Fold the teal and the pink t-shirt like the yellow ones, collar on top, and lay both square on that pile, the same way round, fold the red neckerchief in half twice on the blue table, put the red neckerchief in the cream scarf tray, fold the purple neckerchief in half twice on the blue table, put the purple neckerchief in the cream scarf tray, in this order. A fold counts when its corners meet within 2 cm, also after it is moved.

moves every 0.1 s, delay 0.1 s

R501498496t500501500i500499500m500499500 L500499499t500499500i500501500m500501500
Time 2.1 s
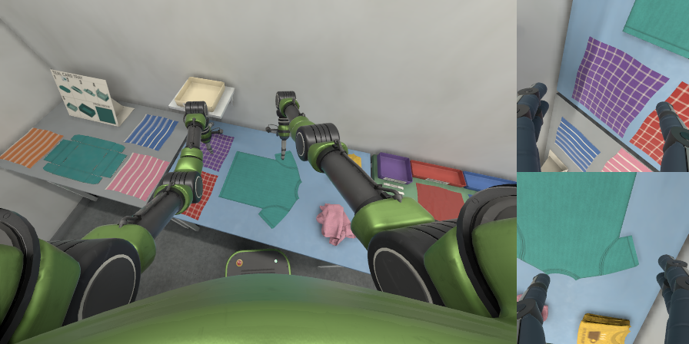C562 R531690392500600500494500600126t500425646i512574647m488574647e544604329 L439690402497588548505548412126t500575645i512426647m488426647e444630304

R502500497501502499500t500509500i500491500m500491500 L499500498501498500500t500491500i500509500m500509500
R504505498503505497500t500512500i500488500m500488500 L498500497502494501500t500488500i500512500m500512500
R506509498505508495500t500511500i500489500m500489500 L497501495503490501500t500489500i500511500m500511500
R507512498507510494500t500510499i500490499m500490499 L496501494504487501500t500489500i500511500m500511500
R508512499508512494500t500511500i500489500m500489500 L495501493505486501500t500489500i500511500m500511500
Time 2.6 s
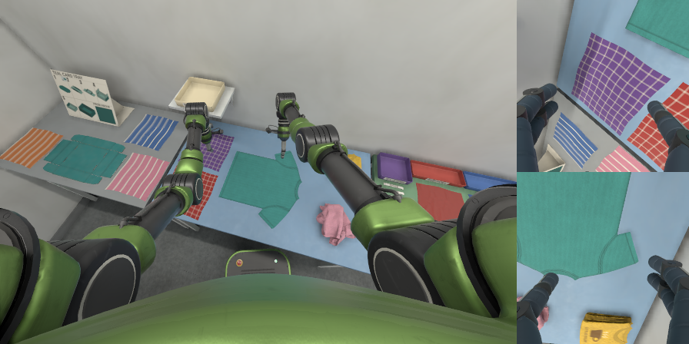C562 R533692393503600503499497600107t500437646i512561647m488561647e544605329 L438690401494587549510549414108t500563646i512438647m488438647e445631303

R508513498508513494500t500511500i500489500m500489500 L495501492505485501500t500489500i500511500m500511500
R509513498508514494500t500512500i500488500m500488500 L494501491505484500500t500489500i500511500m500511500
R509514497508514494500t500511500i500489500m500489500 L494501490505484500500t500489500i500511500m500511500
R509514497509515494500t500511500i500489500m500489500 L494501489505483500500t500489500i500511500m500511500
R510513495509516494500t500511500i500488500m500488500 L494500488505482500500t500489500i500511500m500511500
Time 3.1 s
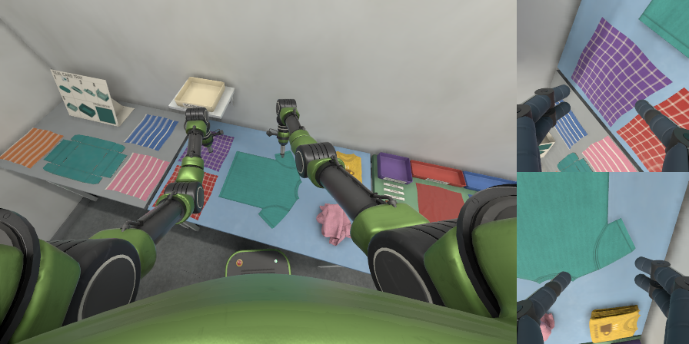C562 R536698393513598512516486598074t500454646i512545647m488545647e545616322 L435691399482584552527555421075t500547646i512454647m488454647e445636297

R510512494509517494500t500512500i500488500m500488500 L495500486505481499500t500489500i500512500m500512500
R511512492509518494500t500512500i500488500m500488500 L495500485505480499500t500488500i500512500m500512500
R511511490509519494500t500505499i500496499m500496499 L495501483505480499500t500496499i500503499m500503499
R510511488509520495500t500516496i500487497m500487497 L494500482506479498500t500484496i500512498m500512498
R510510486509520495500t500504499i500497499m500497499 L495500480506479498500t500497499i500502499m500502499
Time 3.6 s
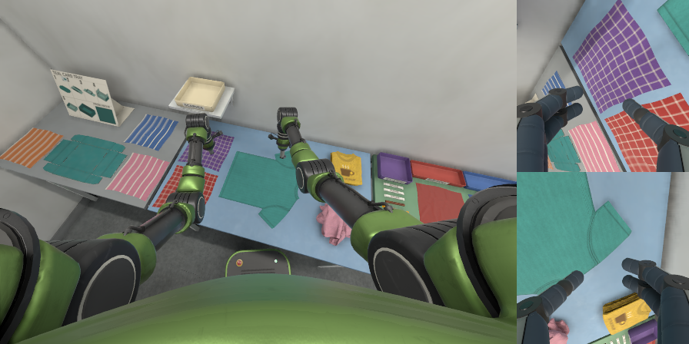C562 R540703392524595519537473589046t500468645i512531646m488531646e547626313 L433691394470580551546559434048t500533645i512468647m488468647e446640291

R510509485509521496500t500515496i500489498m500489498 L495499479506478497500t500485497i500512498m500512498
R510508482510521496500t500496502i500502502m500502502 L496499478505478497500t500502502i500499501m500499501
R510507480510522497500 L497499476505477496500t500503502i500499501m500499501
R510506478509523497500 L498499475505477496500t500507502
R509504476509524498500t500496501 L498499473505477495500
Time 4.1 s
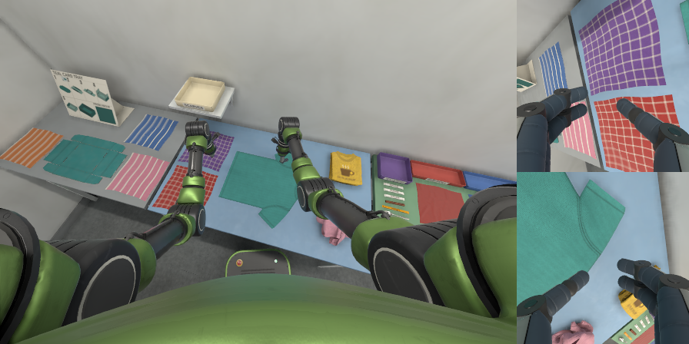C562 R544707386535591522558460571036t500473645i512526647m488526647e549636302 L431691386458578546565561456036t500527645i512473646m488473646e446645282

R509503474508524499500i500501500m500501500 L499499472505476494500
R508502471509524500500 L500499471505476494500
R508501469508524500500 L501499470505476493500
R507500468508525501500 L502499469504476493500
R506498466508525502500 L503498468504476492500
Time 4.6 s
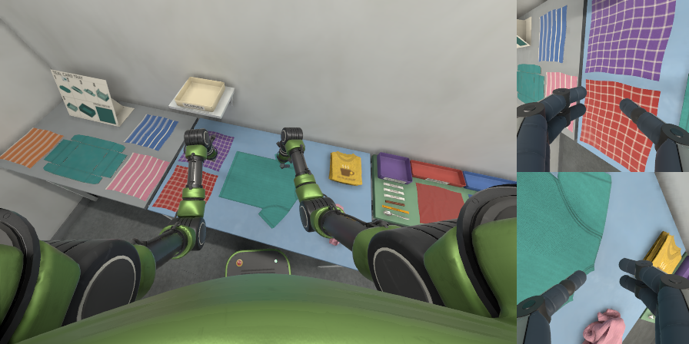C562 R548708376543588519577453544040t500471646i512528647m488528647e551645288 L431691375451579537580557483040t500529646i512472646m488472646e447649273

R505497465508525503500 L504498467504476492500
R504496463507525503500 L506497467504477491500
R503494462507524504500 L507497467503477491500
R501493462506524505500 L508497467503477490500
R500492461506524506500 L509497467503477490500
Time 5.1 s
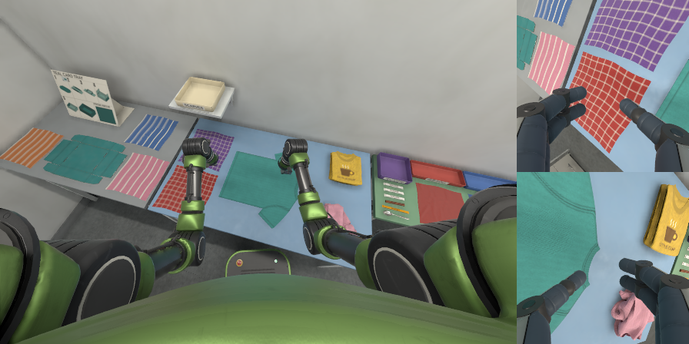C562 R550706362545588513588454511040t500471646i512528647m488528647e554651273 L433690363450583525587548513040t500529646i512472646m488472646e447652263

R499490461506524506500 L510496467503478489500
R499489461505524507500 L511496467502478489500
R497487462505523507500 L512495468502479489500
R497487462505522508500 L512494469502479489500
R495485462505522508500 L513494470502480489500
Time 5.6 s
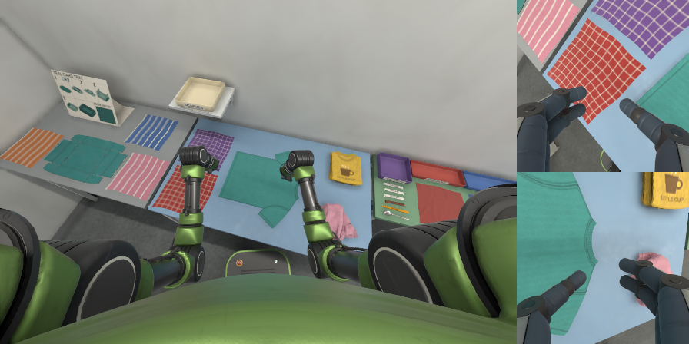C562 R549703348540592506590462479040t500471646i512528647m488528647e557654257 L437689350457589514585535540040t500529646i512472646m488472646e448654252

R495484463504521509500 L514493470502480488500
R494483464504520510500 L514493471501481488500
R493482465503519510500 L515492472501482488500
R493481466503519510500 L515492473501482488500
R492480467503518510500 L516491474501483488500
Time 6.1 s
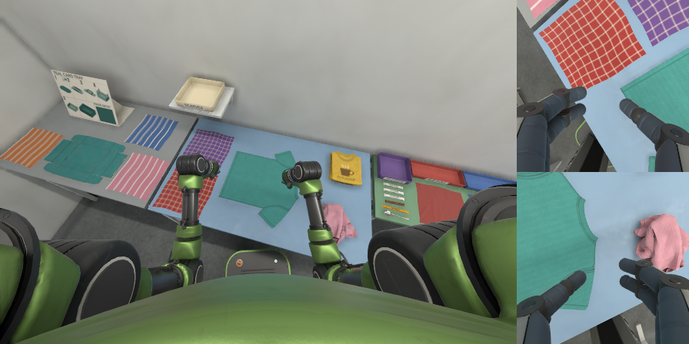C562 R547697334529596502585475453040t500471646i512528647m488528647e559655242 L443687340469595507576521562040t500529646i512472646m488472646e448655243

R492479468503517510500 L515491475500484488500
R492479469502516510500 L515490477500485488500
R492479471502516510500 L515490478500486489500
R492479473502515510500 L515490479500486489500
R492479475502514510500 L515490480500487489500
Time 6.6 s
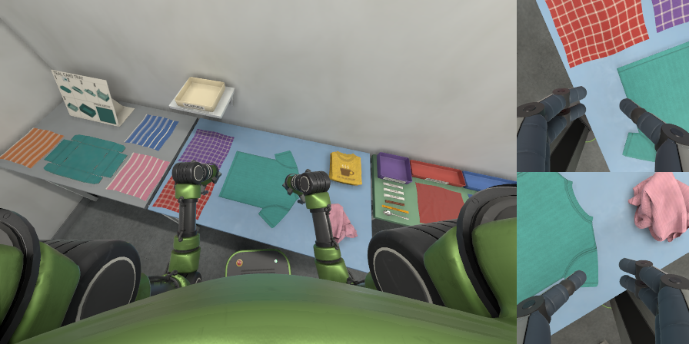C562 R543689322516599500574488434040t500471646i512528647m488528647e561653229 L449684331483599502564509577040t500529646i512472646m488472646e448654235

R492478476502513510500 L514490481500487489500
R492478477501512510500 L513489483500488490500
R492479478501511509500 L513489483500489490500
R493483483501509507500 L510491487500492492500
R496489489
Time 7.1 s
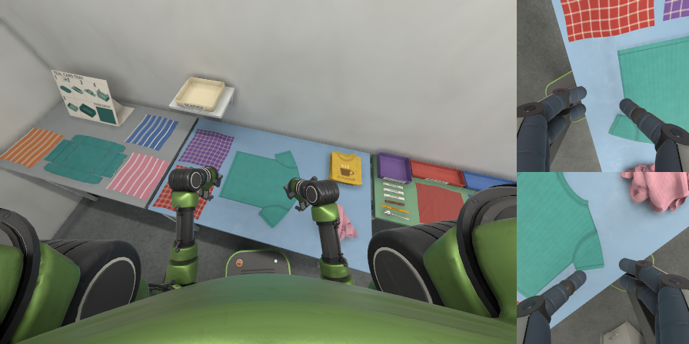C562 R540681313503600500563499422040t500471646i512528647m488528647e563650219 L455680324497600501551501586040t500529646i512472646m488472646e448654228

hold
L501499499
R500500499500500501500
hold
R500500499
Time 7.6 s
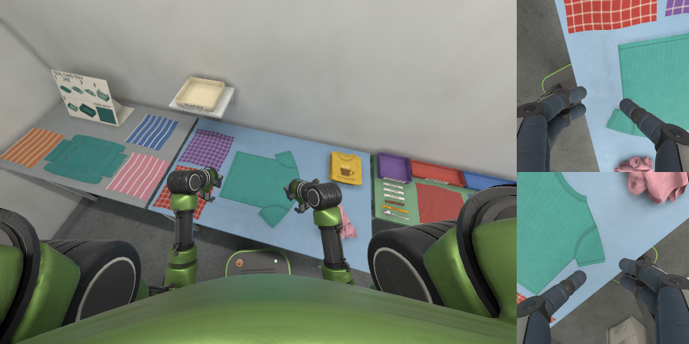C562 R539679312500600501560501420040t500471646i512528647m488528647e563649216 L456679323500600501548499588040t500529646i512472646m488472646e448653226

hold
hold
hold
B500501499
B501509492
B504522479
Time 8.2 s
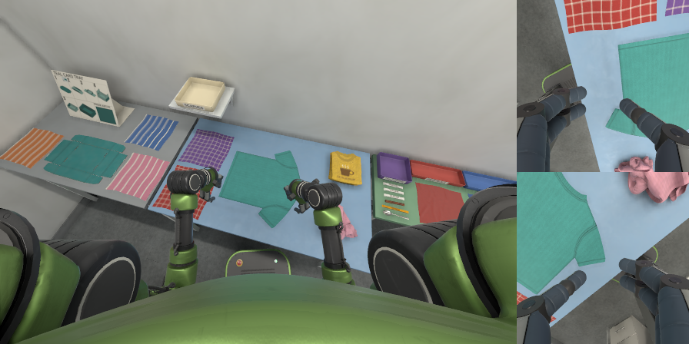C562 R539679312499600501560501420040t500471646i512528647m488528647e563649216 L456679323500600501548499587040t500529646i512472646m488472646e448653226

B507537464
B509548453
B511556446
B512559443
B512558444
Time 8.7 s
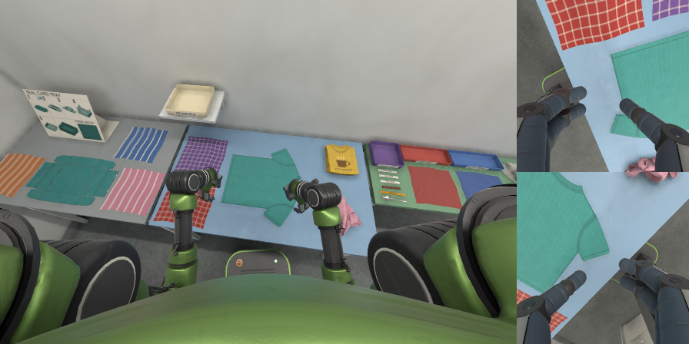C561 R531679312500600501558501419040t500471646i512528647m488528647e556649217 L448679326500600501551499586040t500529646i512472646m488472646e441653228

B510552449
B508542459
B506528471
B503513486
hold
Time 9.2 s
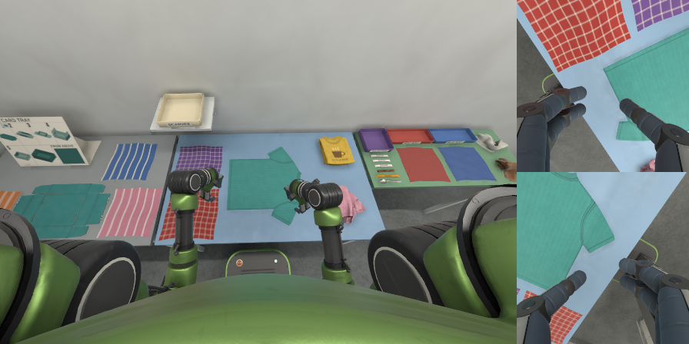C561 R538684312500600501558501419040t500471646i512528647m488528647e561655215 L455685325501600501551499586040t500529646i512472646m488472646e446659228

hold
hold
hold
hold
hold
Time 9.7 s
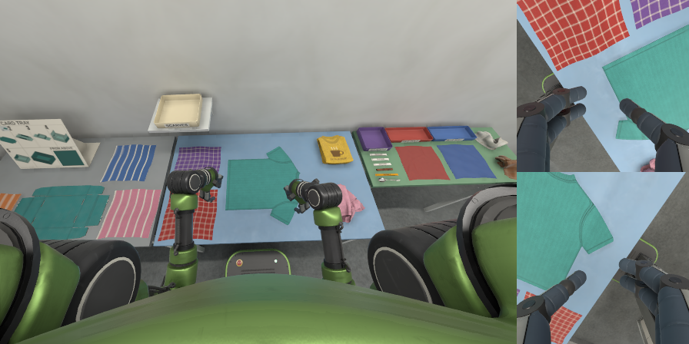C562 R534679312499600501559501420040t500471646i512528647m488528647e556649216 L451679324500600501549499587040t500529646i512472646m488472646e440653228

hold
hold
hold
hold
R500502499 L500502499
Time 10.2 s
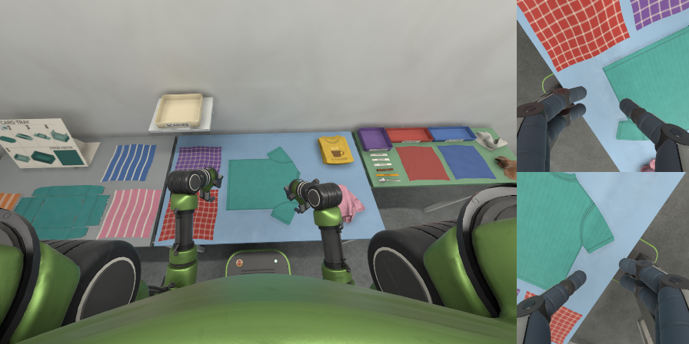C561 R537681316499600501560501420040t500471646i512528647m488528647e560651220 L454681328500600501549499587040t500529646i512472646m488472646e445655231

R499508499e500509500 L499508499e500509500
R499517499e500518500 L499517499e500518500
R500526499e500526500 L500526499e500526500
R501533499e500528499 L500533499e500529498
R501534500e500529498 L501534500e500529498
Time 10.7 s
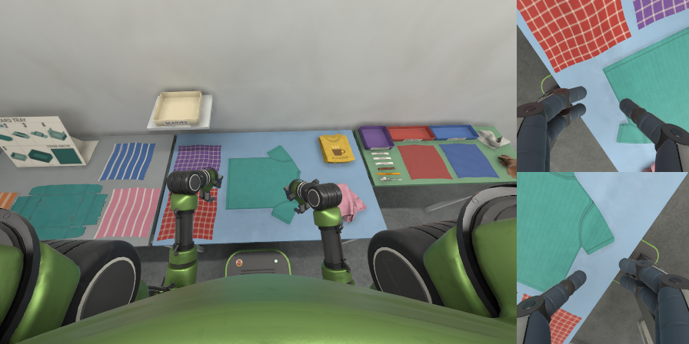C561 R533680314499600501560501420040t500471646i512528647m488528647e556648217 L450680325500600501549499587040t500529646i512472646m488472646e441653229

R500533499e500529499 L500533499e500529499
R500531499e500529499 L500531499e500529499
R500530499e500529500 L500530499e500529500
R500528499e500529500 L500529499e500529500
R500528500e500529500 L500528500e500529500
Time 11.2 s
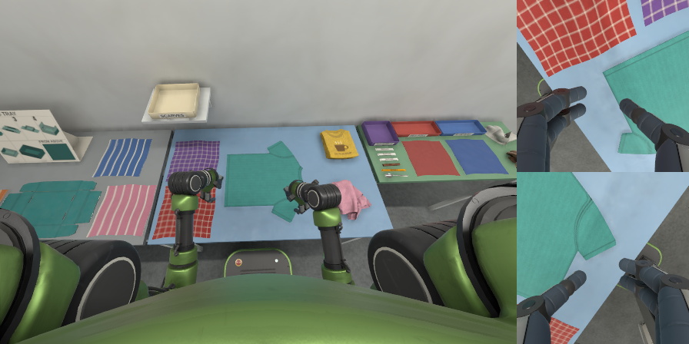C561 R535681314499600501558501419040t500471646i512528647m488528647e556647217 L452681328500600501551499586040t500529646i512472646m488472646e441652231

R500527500e500529500 L500528500e500529500
R500527500e500529501 L500527500e500529501
R500527499e500529501 L500527499e500529501
R500523499e500530502 L500523499e500530502
R500517499e500525502 L500517499e500524502
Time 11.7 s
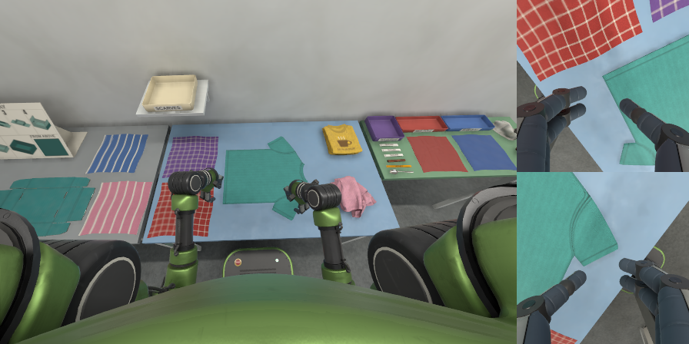C561 R536682311499600501560501420040t500471646i512528647m488528647e559649215 L453682323500600501549499587040t500529646i512472646m488472646e444654226

hold
hold
hold
hold
R500505499t500504500i500496500m500496500 L501504500t500496500i500503500m500503500
R499509499t500504499i500496499m500496499 L502509501t500495499
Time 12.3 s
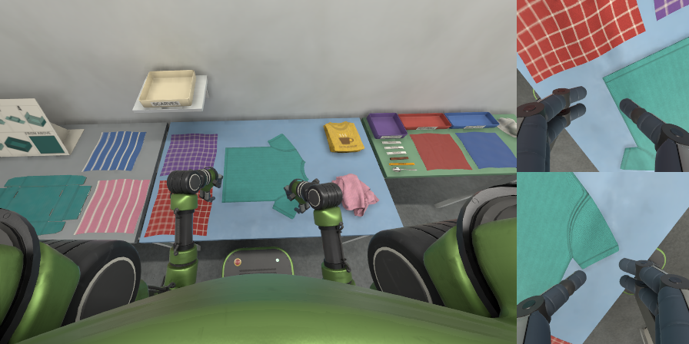C562 R535677311499600501559501419040t500471646i512528647m488528647e558647215 L452677324500600501550499587040t500529646i512472646m488472646e443652227

R499515499t500514496i500488497m500488497 L504514503t500485495i500511497m500511497
R499519499500501500500t500504499i500496499m500496499 L505518504t500495499i500503500m500503500
R499522499499501499500t500511497i500491498m500491498 L507522505499500500500t500487496i500510497m500510497
R499526499t500494502i500504501m500504501 L507525505t500506503i500497502m500497502
R498528499499501499500 L508528506
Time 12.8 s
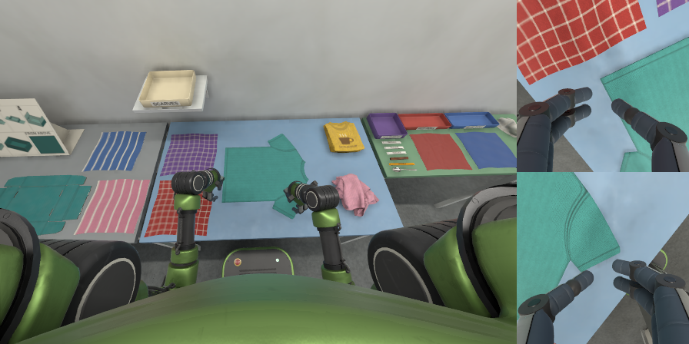C562 R535683311500600501559501419022t500481643i512519645m488519645e558647214 L454683325500600500550500587022t500518643i512479645m488479645e442652227

R498530499 L508530507t500509503
R498531499500502500500t500497501 L508531507500500501500
R499531499500502500500 L508531507i500499500m500499500
R499530499 L508530507499500501500
R499529499499501499500 L508528506
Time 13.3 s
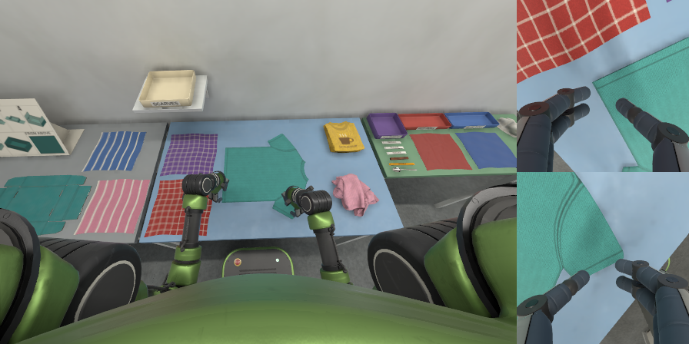C562 R534694311500600499557499418031t500475645i512523646m488523646e559646212 L457694328500600499550501587031t500525646i512477647m488477647e442652228

R499527499 L507526506
R498524499 L507524505
R499520499500501500500 L506520504500501500500
R499516499 L505516503
R499511499500501500500 L503511502
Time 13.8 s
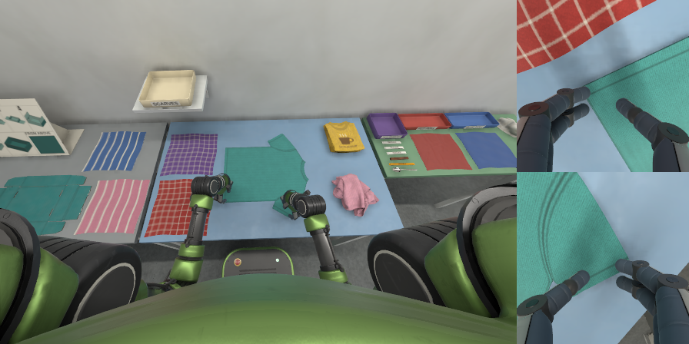C562 R534704311501600498557498418031t500475645i512523646m488523646e560646213 L460704330499600498550502587031t500525646i512476647m488476647e441652230

hold
hold
R500500500
hold
hold
hold
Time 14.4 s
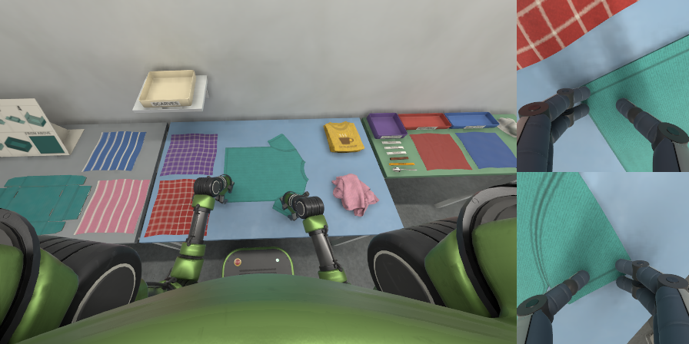C562 R534707311501600498556498417031t500475645i512523646m488523646e560646213 L460707331499600498550502586031t500525646i512476647m488476647e441653231

hold
L499499499
hold
hold
L500499499
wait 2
R500501499 L500501499
R500503499 L500503499
R500505499 L500505499
R500506500 L500506499
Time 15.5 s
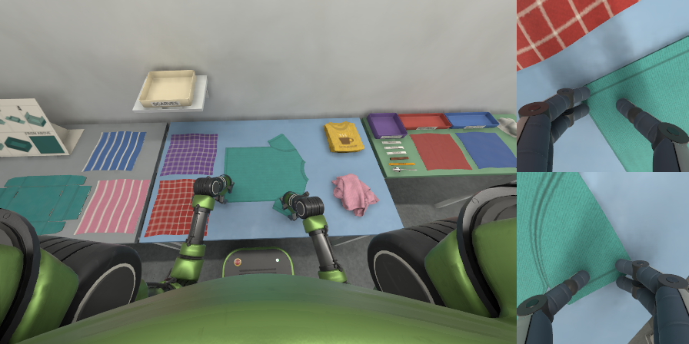C562 R534708311501600498556498417031t500475645i512523646m488523646e560646213 L460708331499600498550502586031t500525646i512476647m488476647e441653231

R500506500 L500506500
R500505500 L500506500
R500505499
Rm500501501 Lt500501500
Rt500498501 L500504499
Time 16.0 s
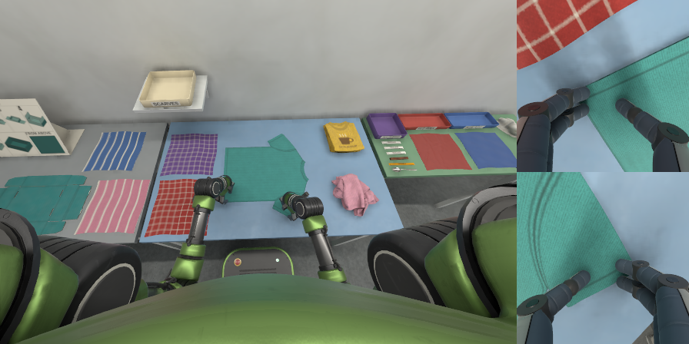C562 R534709312501600499556499417030t500476645i512523646m488524646e560647214 L460709331499600499550501586031t500524645i512476647m488476647e441653231

Ri500501501
Lt500502501
Rt500497501
hold
Rt500498501 Lt500501501m500501500
R500504499t500505499i500495499m500496499 L500504500t500495499i500505499m500506499
R500504500t500512496i500490497m500490497 L501504501t500487496i500510497m500511497
R499504501t500522491i500482494m500482494 L501503501t500478491i500518494m500518494
R499503502t500528486i500477491m500477491 L501502501t500473487i500522492m500522491
R498501502t500522489i500481493m500482493 L501501502t500481491m500516494
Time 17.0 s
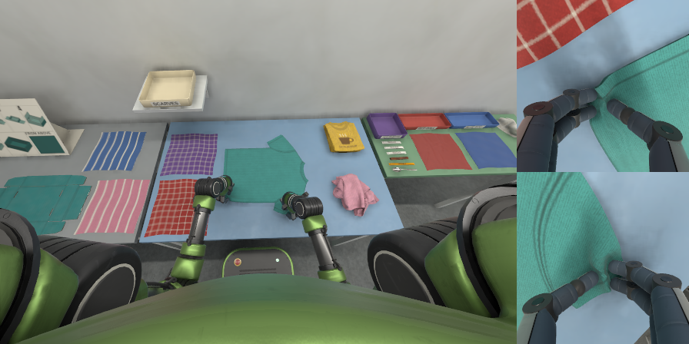C562 R534710312501600498556498417004t500491640i512512643m488512643e560647214 L461710331499600498550502586004t500509640i512488643m488489643e441653231

R498499502t500510496i500489497m500490497 L501499502t500492498i500508498m500508498
R498499501t500505499i500494499m500493499 L502499502t500497501i500505500m500504500
Rt500505500m500494499
R499500502t500505500i500495499m500494499 L502500502t500498501i500505500m500503500
R498500502i500494498 Lt500499501i500504500
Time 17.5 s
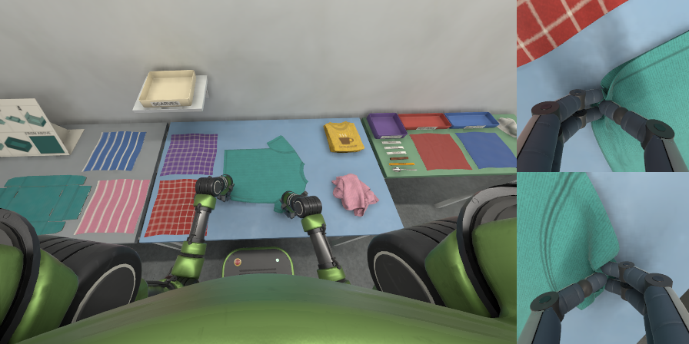C562 R533710312501600498556498417000t500496639i512507643m488508643e560647215 L461709332499600498550502586000t500504640i512491644m488493643e441653232

R498500502m500493498 L501500502
R498501502t500507497i500491497m500491497 L501501502t500497500i500505499m500504499
R498501502t500508497m500490497 L502501502t500496499i500506498m500505499
R498501502t500511495i500488495m500488495 L502501503t500494498i500508497m500507498
R498501502t500517490i500483492m500483492 Lt500489494i500513494m500511495
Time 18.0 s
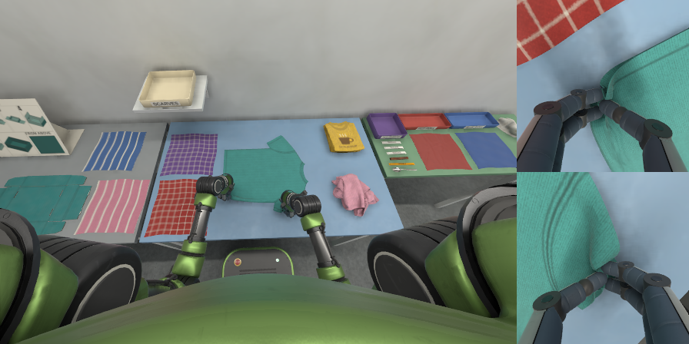C562 R532709313501600498556498417000t500496640i512507644m488508644e560647216 L462709333499600498550502586000t500504641i512491645m488494644e442653233

R498501502t500519489i500482491m500481491 L501501503t500486492i500515493m500513493
R499501503t500520488i500481490m500480490 L501501502t500480487i500521489m500518490
R499501502t500520487i500481490m500480490 L502501502t500479486
Li500521489m500516491
L501501501t500480487m500515492
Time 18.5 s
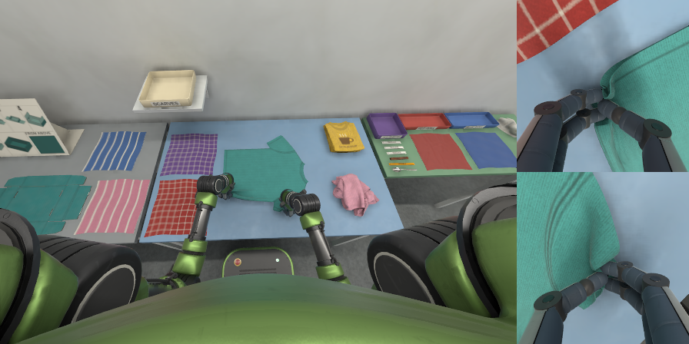C562 R532709314501600498556498417000t500497640i512506644m488508644e560648217 L462709334499600498550502586000t500503640i512492644m488499642e442653234

hold
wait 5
R500497501 L500499499
R500493502 L499497500
R500488504 L499495500
R500484506501500500500m500480490 L499493500
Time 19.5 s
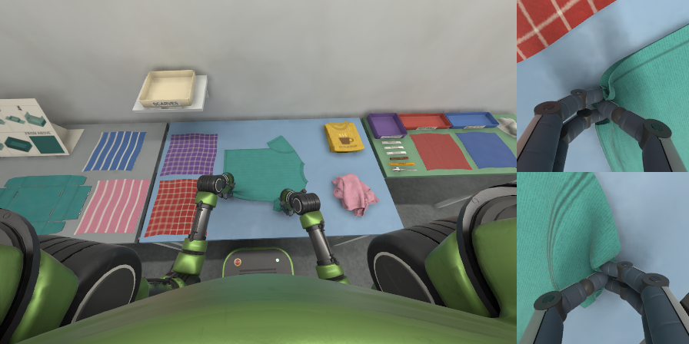C562 R532708315501600498556498417000t500497640i512506644m488507644e560648217 L462709334499600498550502586000t500503640i512492644m488499643e442653235

R499481509 L499491500501500500500
R499479511 L499489500
R499477514 L499488501
R500475516 L499488501
R500475518499500500500 L498488502499500500500
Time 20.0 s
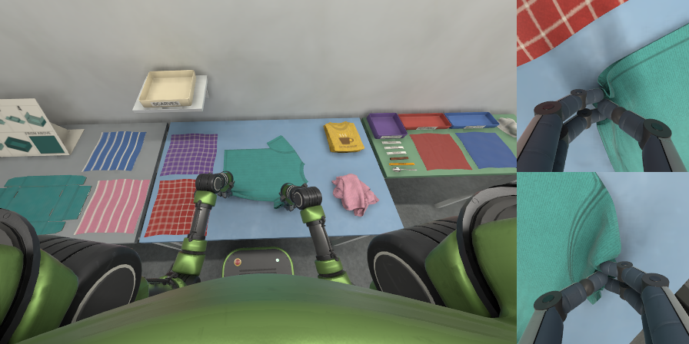C562 R531701319501600499556499417000t500497640i512506644m488507644e559649220 L462705334499600499550501586000t500503640i512492644m488499643e442653234

R500475521498500500500 L498488503498500500500
R499475524496500500500 L498488505496500500500
R499476528495500499500 L498488506494500500500
R499477530493500499500 L498489508493500500500
R500478532493500499500 L498490510493500500500
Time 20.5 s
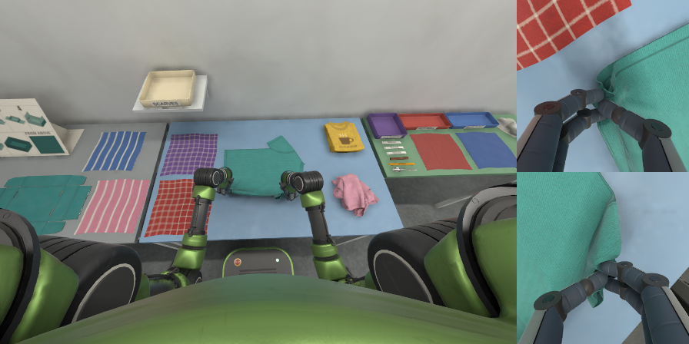C562 R531692328501600495556495417000t500497640i512506644m488507644e556652231 L461701336499600495550505586000t500503640i512492644m488499643e442653238

R500479532493500500500 L499490510493500500500
R500481531494500500500 L499490510494500500500
R500483528495500500500 L499491509495500500500
R500486524496500500500 L499493508496500500500
R500491516497500500500
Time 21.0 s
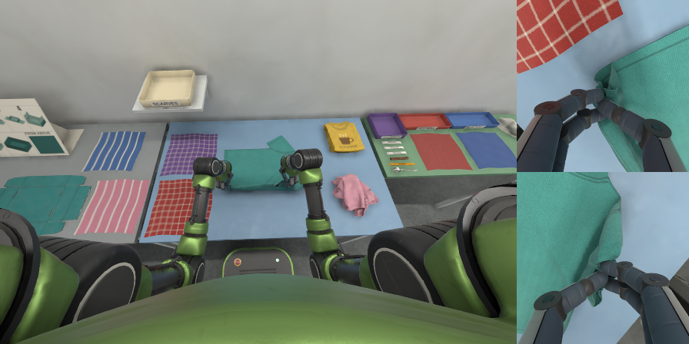C562 R531684339502599486556488418000t500497640i512506644m488507644e553653250 L461697340499599486550512585000t500503640i512492644m488499643e443653247

L500497502
hold
R500498500
hold
hold
